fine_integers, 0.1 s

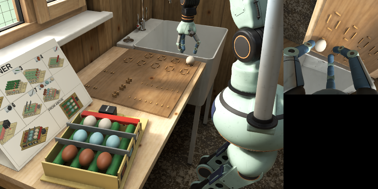R 303 -295 101, 1 1 -100, 100 1 1, 41, tips 0 -54 147, 13 7 147, -14 8 147. Base. Camera -12 955 650, 34 -77 -55, -91 -41 0
30269,-29533,10058,-22061,-22295,-212,4106,0,-5445,14684,1330,743,14692,-1380,789,14686,0,0,0

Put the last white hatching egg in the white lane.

29841,-32023,8544,-22125,-22254,2,4113,0,-5421,14683,1294,733,14690,-1377,850,14711,-2,-3,0
